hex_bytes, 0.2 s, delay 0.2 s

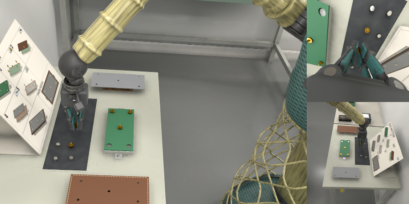R -186 851 910, -1 100 0, -100 -1 -5, 11. Base. Camera 918, 5 63 77, 100 -9 0

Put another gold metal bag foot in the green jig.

8F86397FE800800800FFF800800800
